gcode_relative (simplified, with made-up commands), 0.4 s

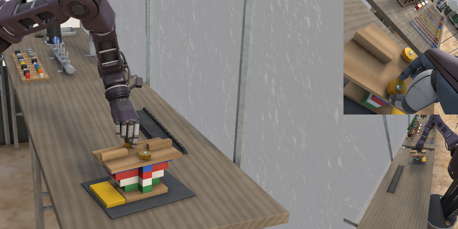R 319 -426 123, 0 0 -100, -18 -98 0, 12, tips 11 23 104, 13 57 105, 6 38 52, -8 36 47, -18 35 43. Base. Camera -357 -1494 676, 57 75 -35, 80 -60 2

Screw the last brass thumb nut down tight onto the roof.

G91 G1 X-0.3 Y0.2 Z0.2 A0.0 B0.0 C0.0 S19.7
M100 (thumb) -5.9 -38.8 14.7
M100 (index) -5.9 37.2 15.3
M100 (middle) 0.0 -0.5 1.0
